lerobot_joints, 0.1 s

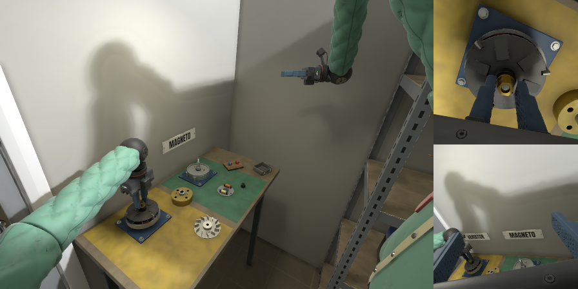R joints 146 -9 131 129 116 105 -133, 664 -411 518, 80 59 -7, 58 -80 -14, 110. L joints 71 42 -78 96 75 -90 -106, 819 206 94, 0 0 -100, 37 -93 0, 25. Torso joints 743. Base. Camera 232 433 624, 62 -64 -44, -70 -71 4
{"right_j1.pos": 145.5, "right_j2.pos": -9.1, "right_j3.pos": 131.0, "right_j4.pos": 129.3, "right_j5.pos": 116.0, "right_j6.pos": 105.0, "right_j7.pos": -132.8, "right_grip.pos": 100, "left_j1.pos": 70.8, "left_j2.pos": 42.0, "left_j3.pos": -78.4, "left_j4.pos": 95.7, "left_j5.pos": 75.3, "left_j6.pos": -89.8, "left_j7.pos": -106.2, "left_grip.pos": 23, "t1.pos": 743.1, "forward.pos": 0.0, "left.pos": 0.0, "turn_left.pos": 0.0}

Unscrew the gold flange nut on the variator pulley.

{"right_j1.pos": 145.5, "right_j2.pos": -9.1, "right_j3.pos": 131.0, "right_j4.pos": 129.3, "right_j5.pos": 116.0, "right_j6.pos": 105.0, "right_j7.pos": -132.8, "right_grip.pos": 100, "left_j1.pos": 71.7, "left_j2.pos": 42.2, "left_j3.pos": -79.5, "left_j4.pos": 95.9, "left_j5.pos": 76.0, "left_j6.pos": -89.1, "left_j7.pos": -129.5, "left_grip.pos": 23, "t1.pos": 743.0, "forward.pos": -0.1, "left.pos": 0.0, "turn_left.pos": 0.0}
